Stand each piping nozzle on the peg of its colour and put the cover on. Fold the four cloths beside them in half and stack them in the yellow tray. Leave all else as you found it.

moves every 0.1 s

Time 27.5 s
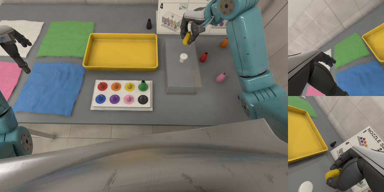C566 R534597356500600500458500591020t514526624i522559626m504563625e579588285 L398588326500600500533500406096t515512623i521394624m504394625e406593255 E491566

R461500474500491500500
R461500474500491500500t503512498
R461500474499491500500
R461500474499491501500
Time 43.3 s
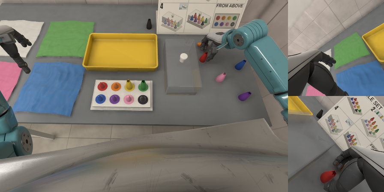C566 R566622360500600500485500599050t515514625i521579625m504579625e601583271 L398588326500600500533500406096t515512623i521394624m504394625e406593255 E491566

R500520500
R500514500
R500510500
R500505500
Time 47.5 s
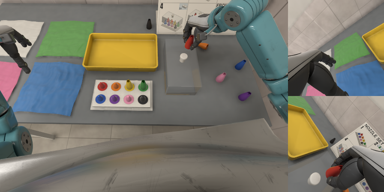C566 R539597350500600500467500594022t515528624i521566626m504564625e594581283 L398588326500600500533500406096t515512623i521394624m504394625e406593256 E491566

R453499485500491501500
R453499484500490501500
R454499484500490500500
R454500484500492500500
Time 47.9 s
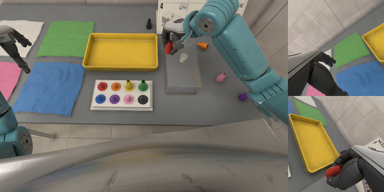C566 R516597343500600500453500588022t515528624i521566626m504564625e584584288 L398588326500600500533500406096t515512623i521394624m504394625e406593255 E491566

R454502484499493501500
R454502484499493501500
R454502484500493500500
R454502484500493500500
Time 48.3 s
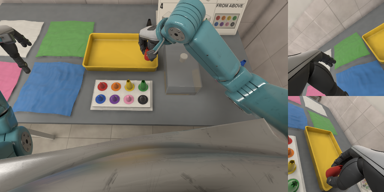C566 R497598335500600500444500583022t515528624i521566626m504564625e570587292 L398588326500600500533500406096t515512623i521394624m504394625e406593255 E491566

R454502484500493500500
R454502484500493501500
R454503484500493501500e474491512
R454503484500493500500e479483519
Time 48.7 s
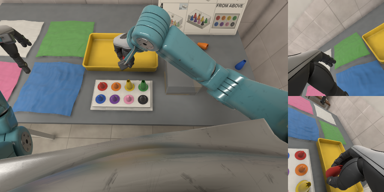C566 R477599329500600500436500577022t515528624i521566626m504564625e556586295 L398588326500600500533500406096t515512623i521394624m504394625e406593256 E491566

R455504485500494500500e474486514
R455505484500496501500e467494503
R455507484
R459515485500499500500
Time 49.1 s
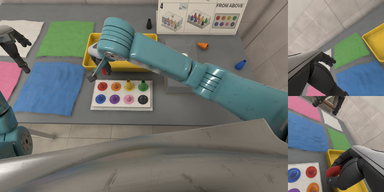C566 R457601322500600500432500573022t515528624i521566626m504564625e543582298 L398588326500600500533500406096t515512623i521394624m504394625e406593256 E491566

R465523487500499500500t502511498e479496498
R479530492e494499499
R493533498
R500529500
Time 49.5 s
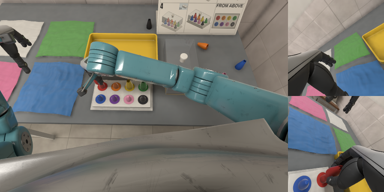C566 R450614319500600500431500573022t515528625i521566626m504564625e537582296 L398588326500600500533500406096t515512623i521394624m504394625e406593255 E491566

R501520500
R500510500
hold
hold
R501500500
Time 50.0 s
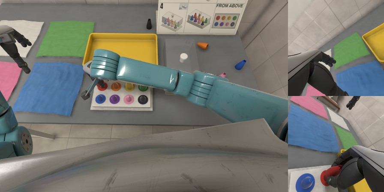C566 R450618319500600500431500573022t515528625i521566626m504564625e538584294 L398588326500600500533500406096t515512623i521394624m504394625e406593255 E491566

hold
R500503500
R500505500500499500500
R500506500
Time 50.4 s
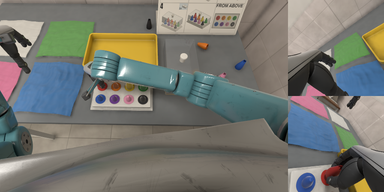C566 R450619319500600500431500572022t515528625i521566626m504564625e539584294 L398588326500600500533500406096t515512623i521394624m504394625e406593255 E491566

R501506501
R501506500
R500506500
R500506500
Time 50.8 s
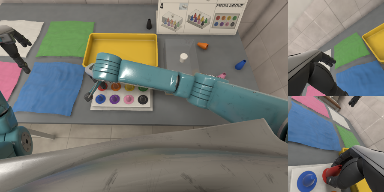C566 R450622319500600500431500572022t515528625i521566626m504564625e539585293 L398588326500600500533500406096t515512623i521394624m504394625e406593255 E491566

R500505499
R500505499
R500504500
hold
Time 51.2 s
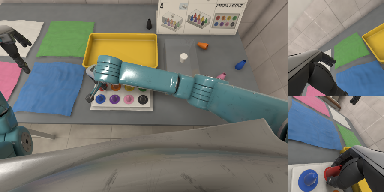C566 R450623319500600500431500572022t515528625i521566626m504564625e540586292 L398588326500600500533500406096t515512623i521394624m504394625e406593255 E491566

hold
Rt502509498i499493498
Rt501504499i500497499m500499499
Rt500499500i500501500m500501500
Rt500499500
Rt500498500i500502500m500502500
Rt500498500i500502500m500503500
Rt500495500i500505500m500505500
Rt500491500i500509500m500510501
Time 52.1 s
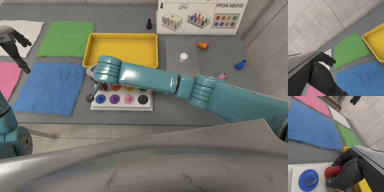C566 R451624319500600500431500572028t515525625i521569626m504567625e540586292 L398588326500600500533500406096t515512623i521394624m504394625e406593255 E491566

Rt500491500i500508500m500510501
Rm500508500
hold
Rt500499500
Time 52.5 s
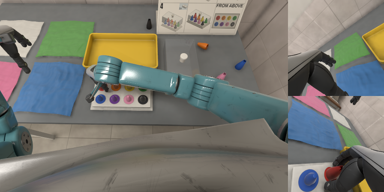C566 R450624319500600500431500572046t515516625i521577626m504577625e540586292 L398588326500600500533500406096t515512623i521394624m504394625e406593255 E491566

hold
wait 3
R500490500t500499500i500502500m500501500
R500477500
R500464500
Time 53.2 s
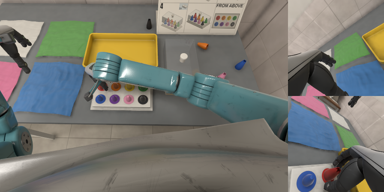C566 R451619319500600500431500572049t515515625i521579626m504579625e539585294 L398588326500600500533500406096t515512623i521394624m504394625e406593255 E491566

R504459501e499486514
R518465504500501500500
R534476508500503500500
R543486510500504500500
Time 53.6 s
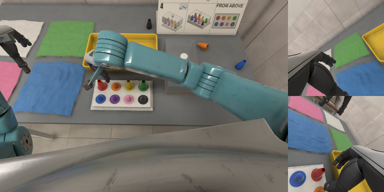C566 R458605321499600500432500573050t515514625i521579626m504579625e544581298 L398588326500600500533500406096t515512623i521394624m504394625e406593255 E491566

R545490510500504499500
R545492510500504499500
R545493510500505500500
R546494510500504500500
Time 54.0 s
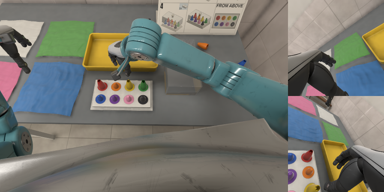C566 R477601325499600500437499578050t515514625i521579626m504579625e560582298 L398588326500600500533500406096t515512623i521394624m504394625e406593255 E491566

R546494509500504499500
R547496506500505499500e541494494
R547498505500506500500
R547499504500507500500
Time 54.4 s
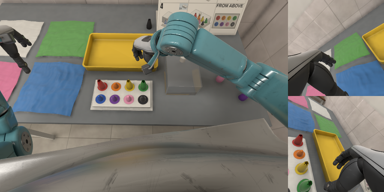C566 R497599328499600501443499582050t515514625i521579626m504579625e578580295 L398588326500600500533500406096t515512623i521394624m504394625e406593255 E491566

R547500503499507499500
R547500503499506499500
R547500503500506500500
R547501502500506500500
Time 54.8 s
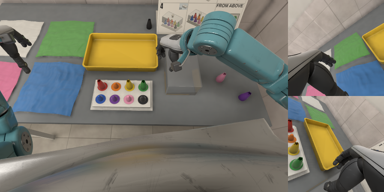C566 R518599330500600501451499587050t515514625i521579626m504579625e596576287 L398588326500600500533500406096t515512623i521394624m504394625e406593255 E491566

R547501502500506500500
R548500503500506499500
R548500503500507499500
R547500503500507500500e536464474
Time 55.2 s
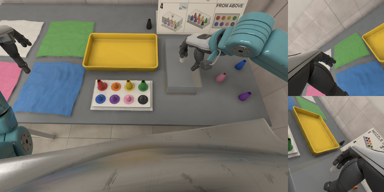C566 R538599331500600501459499591050t515514625i521579626m504579625e612567276 L398588326500600500533500406096t515512623i521394624m504394625e406593255 E491566

R547500503500506500500
R547501503500506500500
R547502502499507500500
R547506501499508500500
